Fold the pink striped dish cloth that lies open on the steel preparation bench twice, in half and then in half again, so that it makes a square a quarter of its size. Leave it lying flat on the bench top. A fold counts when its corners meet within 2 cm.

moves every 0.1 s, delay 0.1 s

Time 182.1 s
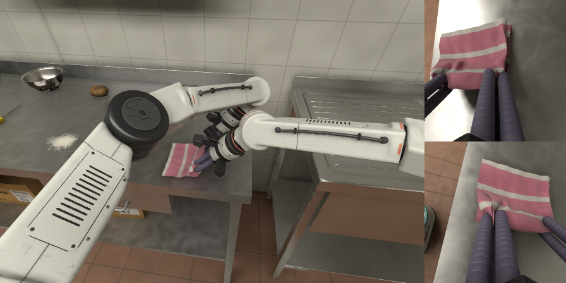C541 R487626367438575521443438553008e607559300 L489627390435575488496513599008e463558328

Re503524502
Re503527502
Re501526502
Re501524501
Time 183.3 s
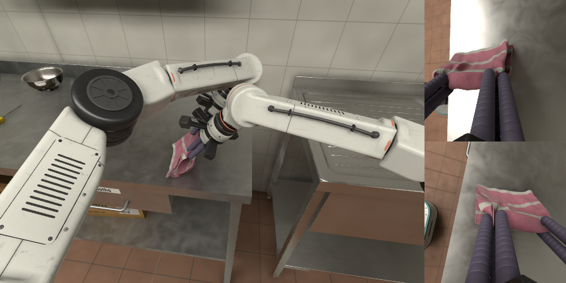C541 R481609368446581522437444554008e601561305 L483609390443581487497514599008e451546328

R482468500500500494500 L481469500499500493500
R480470500500500493500 L479471500499500493500
R477472501500500492500e464478507 L477472499499500493500
R474477501500500492500 L474476500499500493500
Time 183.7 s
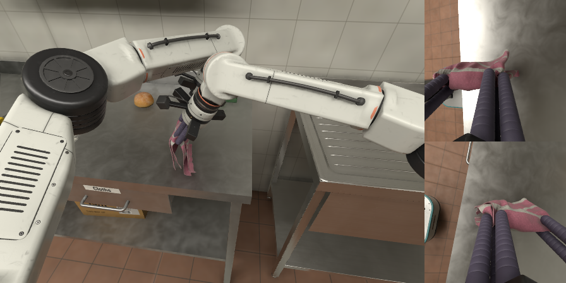C541 R473596369455587521431451554008e587549307 L474596391452587486499516599008e439538325

R470482501500500493500 L470481501500500493500
R468487501500500493500e453486504 L467488501500499493500e466503498
R466492501500500493500e450492504 L466493500499499493500
R465497501500501493500e449495502 L465497501499500493500
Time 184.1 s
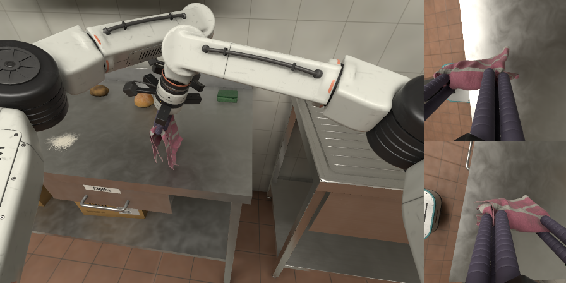C541 R459591370465591520426460554008e567541309 L460591392462591485500516599008e424537323

R466499501501501494500e449498500 L465499501499500494500
R466500501501500494500e448501497 L466500501499500494500
R467499501500500494500e445503494 L468500501500500494500
R473499500500500495500e454505493 L473499500500500495500
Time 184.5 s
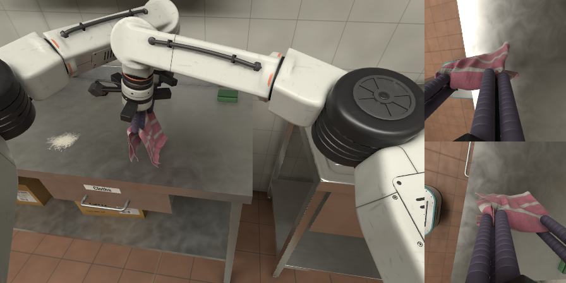C541 R443591371475595519423468555008e543540308 L445591393472595484502517599008e409540320

R481499499501500497500e467510496 L481499499500500497500
R492499500501500499500 L492498499500500499500
L500498499
R503498499
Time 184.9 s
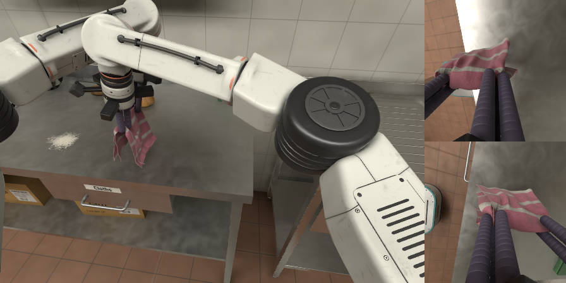C541 R438591371478595520422470555008e536542306 L440591393475595484502517598008e405542319

hold
hold
hold
hold
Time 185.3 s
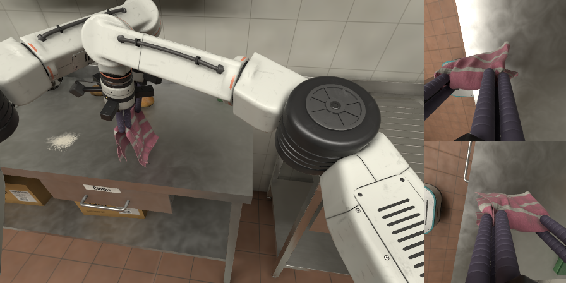C541 R438591371477595520422470554008e536542306 L439591393475595484502517598008e405542319

hold
hold
L501499499
hold
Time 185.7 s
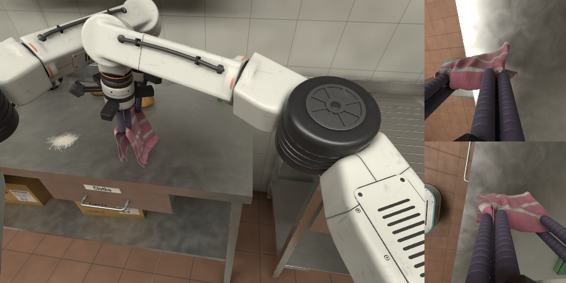C541 R438591371477595520422470554008e535542306 L439591393475595484502517598008e405542319

hold
hold
hold
hold
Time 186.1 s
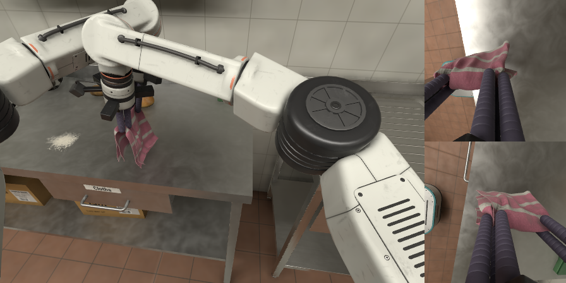C541 R438591371477595520422470554008e536542306 L439591393475595484502517598008e405542319

hold
hold
hold
hold
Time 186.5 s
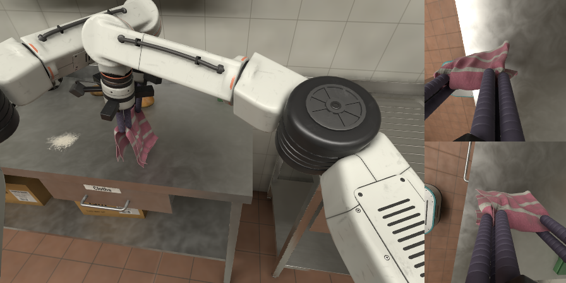C541 R438591371477595520422470554008e536542306 L439591393475595484502517598008e405542319

hold
hold
hold
hold
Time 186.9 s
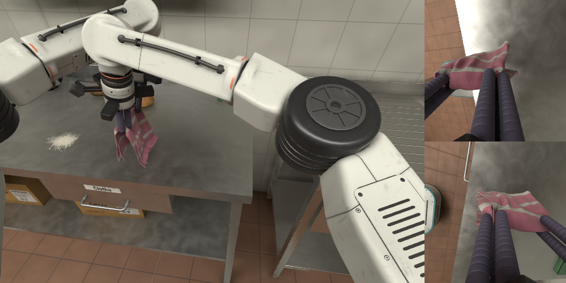C541 R438591371477595520422470554008e536542306 L439591393475595484502517598008e405542319

hold
hold
hold
hold
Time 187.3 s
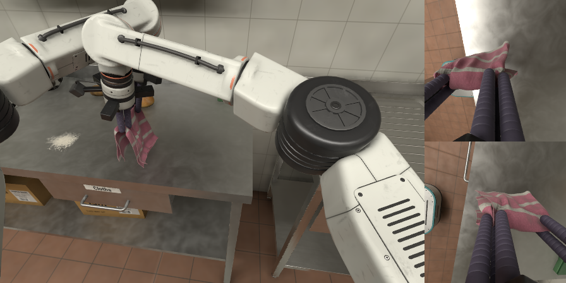C541 R438591371477595520422470554008e536542306 L439591393475595484502517598008e405542319

hold
R505499493500495500500 L501498491500495499500e498495497
R509499487500489499500 L501498484500489499500e495488493
R513498482500485499500 L502498479501485499500e492488491
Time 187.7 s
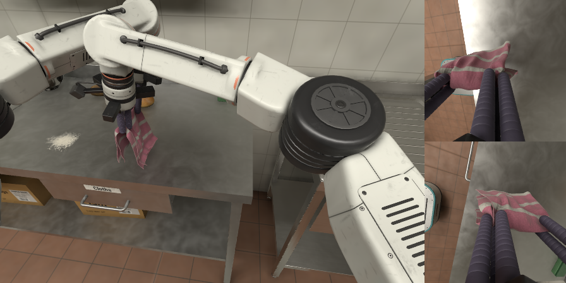C541 R440591369477595518417470548008e540542307 L440591390477596482495517598008e404539317

R515499479500483499500 L503499475500483499500e489491490
R516499478500482499500 L502499474500482499500
R515499479500481499500e521509506 L501498475500481499500
R515500479499481499500e520511505 L501499475500481499500
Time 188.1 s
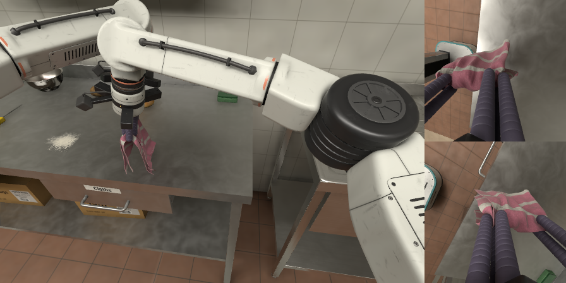C541 R446591360473596513407471523008e551543310 L440591380484596478468516593008e397534311

R515500479499482499500e517510505 L502499475500482499500
R515499479500482499500e516509504 L503499474500482499500
R515499480500482499500e515509503 L503499474500482499500
R515500481500482498500e511509503 L503498474500482499500
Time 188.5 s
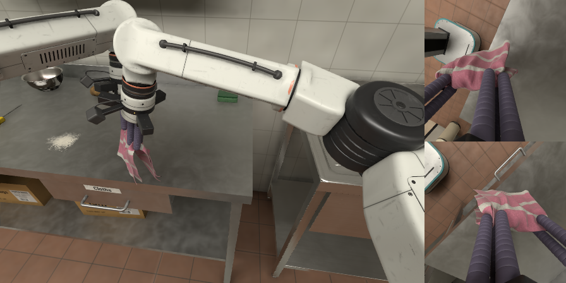C541 R452591351472596505404472497008e560547311 L441591369492596475444516581008e389532304

R513499482500481499500e510509503 L503499474500482499500
R513500482500481499500e508509503 L503499473500482499500
R513500483500482499500e509510502 L504499473500482499500
R513500483500482499500e507509502 L505500473500482499500
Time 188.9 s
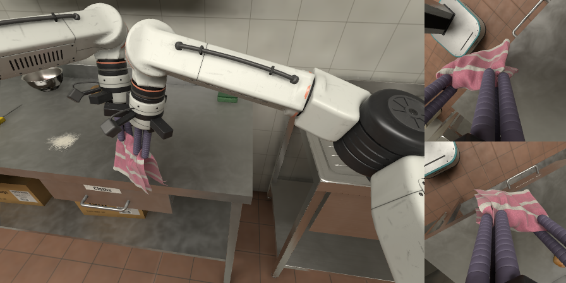C541 R458591344473596498409474469008e565550312 L442592358500597475424517562008e381531296

R513500484501482499500e506509502 L505500473500482499500
R512500485501482499500e506509502 L504500473500482500500
R512501485500482499500e504509502 L505500473500482500500
R512501485500482499500e505508501 L505501473500482499500e482510484
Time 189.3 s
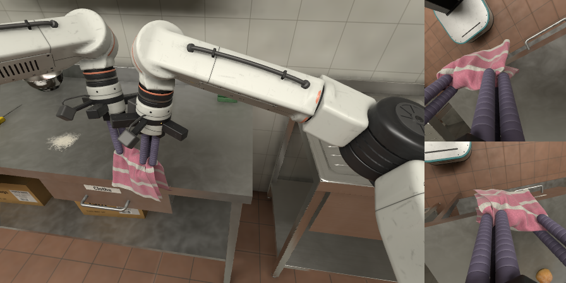C541 R463592338476597492421475445008e569554313 L444592346508597477409517539008e373531287

R512504485500482499500e505509501 L504503474500482499500e482514484
R510510488500484499500e504513502 L504510478500484500500e485512487
R508518491500488500500e504518503 L504518483500488500500
R506523496500492500500e503520503 L503522491500492500500
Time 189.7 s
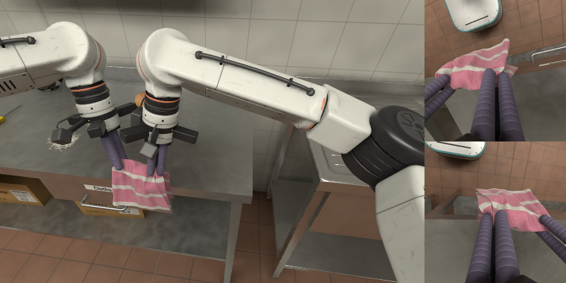C541 R467597333479597487436476427008e572559314 L445597337514597480403517516008e366537281

R504525499500496500500e501520503 L502524496500496500500
R502522500500498500500e501517502 L502522498500498500500
R502518499501498500500e499514502 L501518498
R502510499 L501509498501499500500
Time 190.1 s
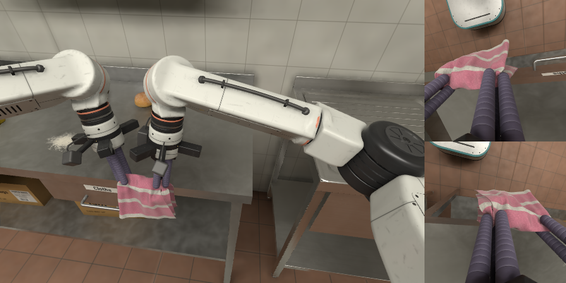C541 R468607333480597486440476424008e573567315 L446607336515597480402517512008e364542282

R501502499500500500500 L501502498
hold
hold
hold
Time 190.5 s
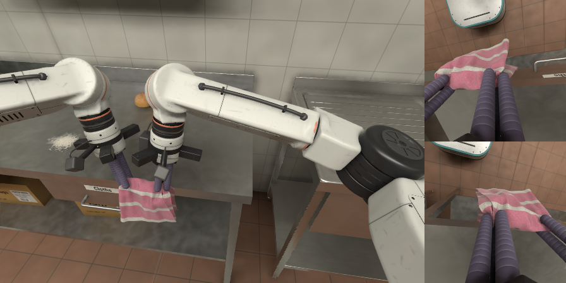C541 R468608333480597486440476424008e573568315 L446608336515597481402517511008e364542282

hold
R502499499 L502498499
hold
L502499500
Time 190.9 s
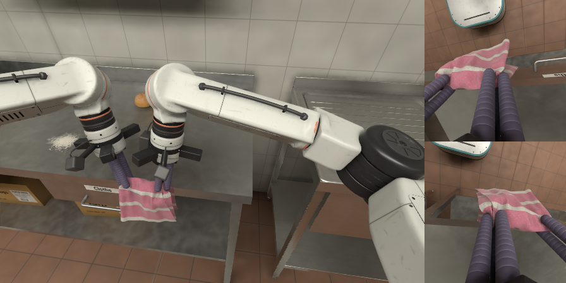C541 R468608333480597486440476424008e573568315 L446608336515597481402517511008e364542282

hold
hold
R501499498
hold
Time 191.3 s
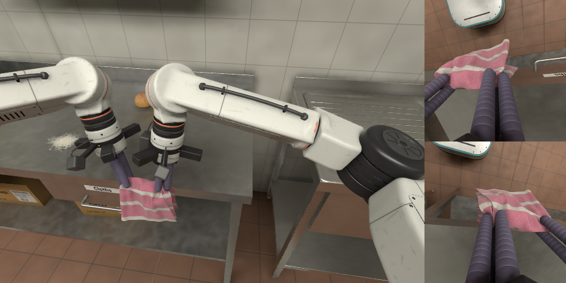C541 R468608333480597486440476424008e573568315 L446608336515597481402517511008e364542282

R502499503 L501499503
R503500512 L503500511
R504502519e495505501 L504501519
R504502523e494507501 L504502523
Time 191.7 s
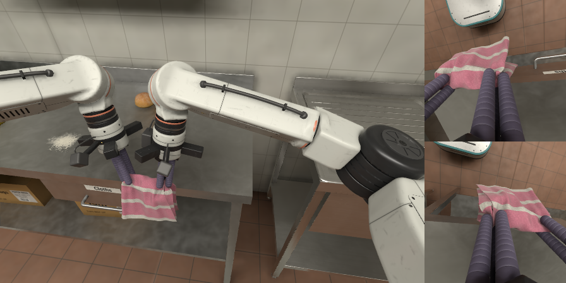C541 R469609338480597485440476424008e572568315 L447609341515597481402517511008e367540286

R504502524e493505501 L504502524
R504501524e492502501 L504501523
R504502523e492504501 L504502523
R504503523e491505501 L505503523
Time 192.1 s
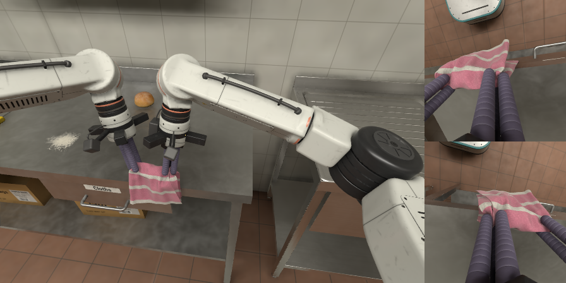C541 R470610349480597485440476424008e569569315 L448610352515597480402517511008e373537292

R505505524e491505501 L505505523
R505506524e490505501 L504506523
R504506522e488508501 L504507523
R504508522 L504508523
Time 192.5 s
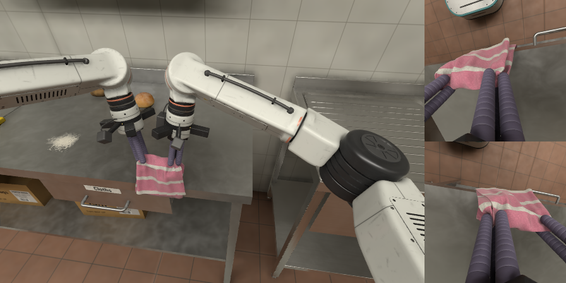C541 R472613360480597485440476424008e565571316 L450613363515597480402517511008e379537299

R504508522 L504507522
R504507522 L504507522
R504508522 L504509522
R504509522e481506501 L504509522
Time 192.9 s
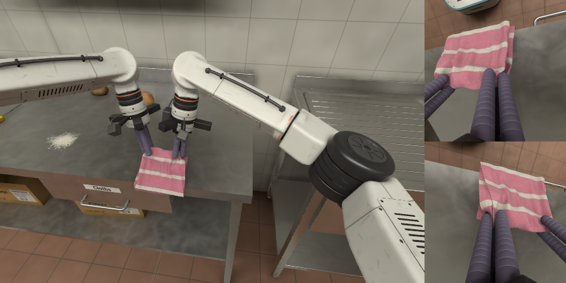C541 R474616370480597485440476424008e559572316 L451616373515597480402518511008e386538306

R504508522e480507500 L503508522e516509519
R504508522e478502499 L503508522
R504508523e474501498 L503508522
R505505523e470499497 L504506523
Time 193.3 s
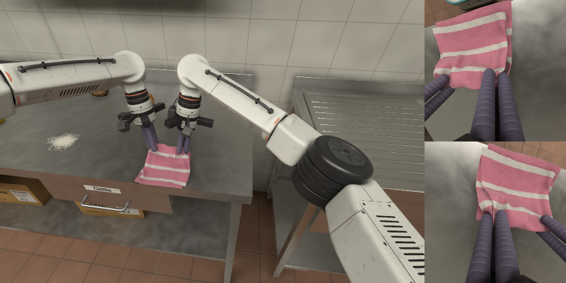C541 R475621381480597485440476424008e551574315 L453621384515597480402518511008e393542313

R504505520 L504505521
R504504517 L504504518
R503503512 L503503512
R502501505 L501501505
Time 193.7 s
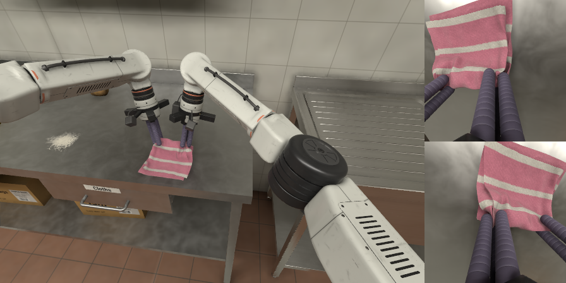C541 R476623389480597485440476424008e538571313 L454623392515597480402518511008e400544317

L501499500
R502498497501500499500
L501498499
hold
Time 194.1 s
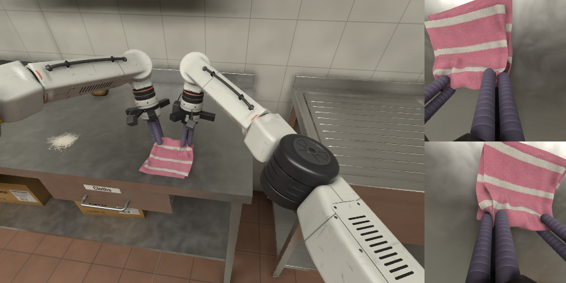C541 R476623390481597486439477424008e537571313 L454623393515597481402517511008e400544318

hold
R502499498504500500500 L500499499503500500500
R502499498508500499500 L501499500507500500500
R503500498509500499500 L502499500508500500500
R501500499510500498500 L501499500509500500500
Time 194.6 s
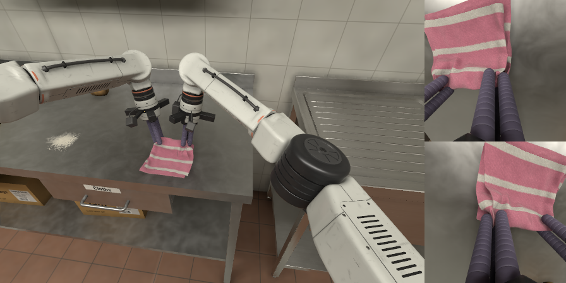C541 R477623390482598494439484422008e547573315 L454624393515598487402517512008e397543315

R501500500513500497500e523505502 L500500501512500499500
R501500500516500497500 L500501502514500499500e480502488
R501501501516500497500 L501500502515500499500
R502502501516500497500 L502501502515500499500
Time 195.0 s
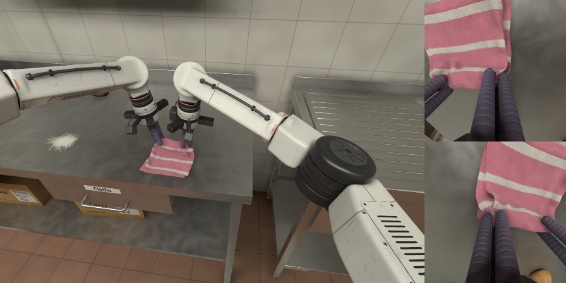C541 R477625391487598514439503421008e559574316 L454625394516599505402515515008e388543310

R502502501517500497500e517503500 L501501502515500499500e491501494
R502504501516501497500 L501504501514499500500e485506490
R501507500513501497500 L500507500512499500500e486508492
R500507499510500497500 L500507499509500500500
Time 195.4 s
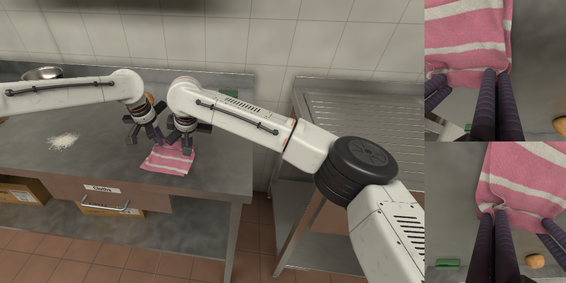C541 R477626392492592538439525425008e566575316 L454626396517595527402512518008e381544305

L501503499
L501499499501500500500
L501498499
L501499499
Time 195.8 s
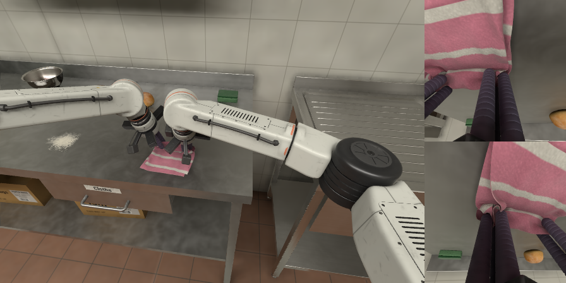C541 R477628392494590543440531427008e567575316 L454628396517593532402511519008e380545304

hold
R501495498499500500500 L500495497
R500488495497500501500 L500488495500500499500
R500483492495500502500e497496500 L500482493
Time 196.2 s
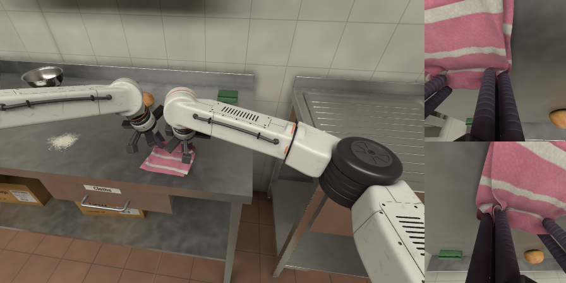C541 R477626391493591542440529426008e566574315 L454626395517593532402512518008e379544302

R500481491495500502500e498496500 L500479491499501499500e501497499
R500481490495499502500e498494500 L500479489e496497494
R499480488496499502500e499492500 L499481488499500499500e495498493
R499481487497500501500e500491499 L499482487498500499500
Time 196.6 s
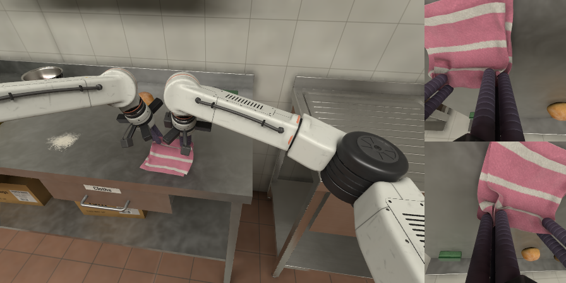C541 R476618387490593535439522424008e567570315 L453617391519593531403514519008e376542299

R499484486498500501500e500494500 L499484487
R499488489 L500487490498500500500
R500494494499500501500
L501499498
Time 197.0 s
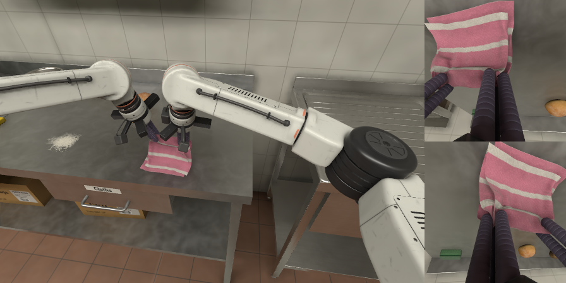C541 R476614383489594533439520423008e568569316 L453613387520594528403515519008e375541297

hold
hold
hold
R500496495495501501500 L500496495495501501500
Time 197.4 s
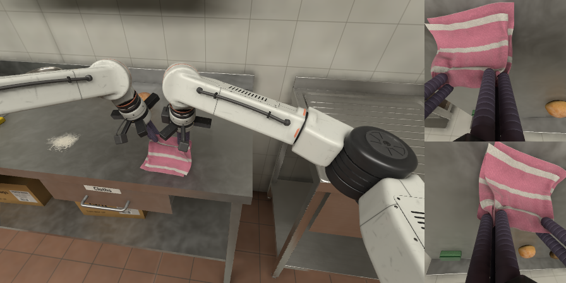C541 R476614383489594533439519423008e568568315 L453613387520594528403515519008e375541297

R500493491489502502500 L500494492489502502500
R500492489486502503500 L500493491486503503500
R499492488485502503500 L500493490485503503500e520495516
R499491488485503503500 L500492490484503503500
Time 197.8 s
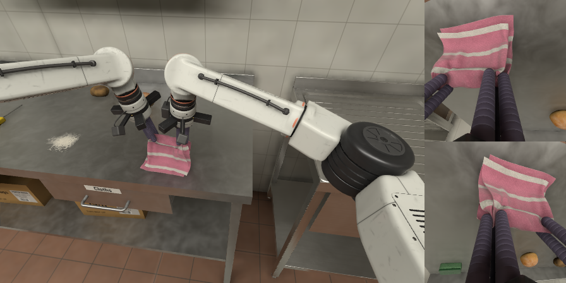C541 R475611379486598514436502423008e564565315 L453611384517598509403515519008e381537301

R498491488485503503500 L499491489484503503500
R499491488485503503500e483499500 L499491489485503503500
R499492487485503503500e481501501 L500492490485503503500
R499493488486502503500 L500492491486503503500
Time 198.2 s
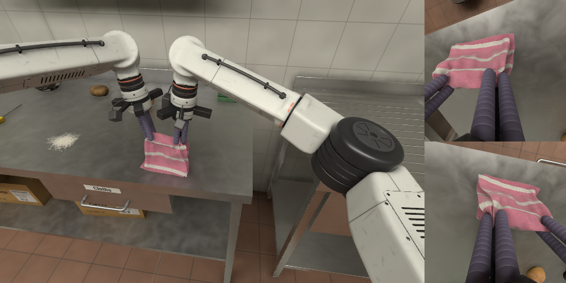C541 R474607374481598492433481428008e558564315 L452607380513598485403516520008e390534307

R499493490488502502500 L500493492488502503500
R500495494493501501500 L500495494493501502500
hold
hold
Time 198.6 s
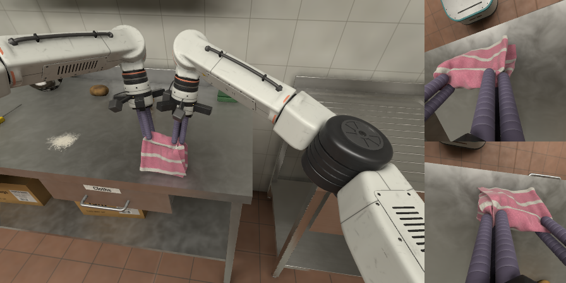C541 R473605372479596481432472432008e555563315 L452605378510596473403515521008e396532310

hold
hold
hold
R502499498 L501500498
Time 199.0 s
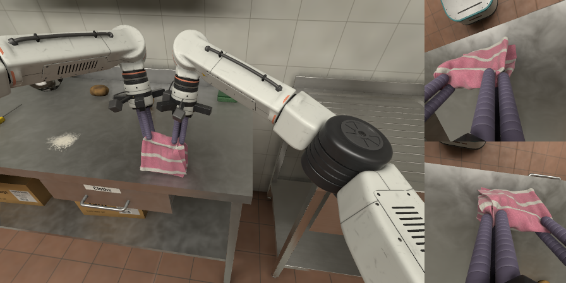C541 R473605372479596481432472432008e555563315 L452605378510596473403515521008e396532310

R502500498
hold
hold
hold
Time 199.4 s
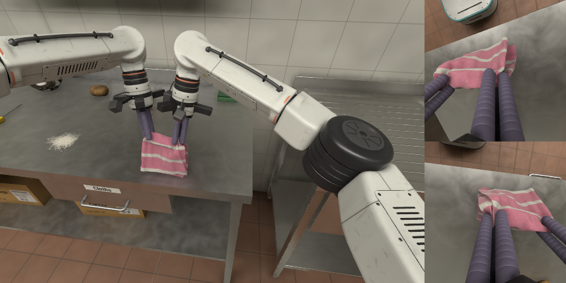C541 R474606372479596481432472432008e555563315 L452605377510596473403515521008e396533310

hold
hold
hold
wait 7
R500498497500505500500 L501499500500504500500
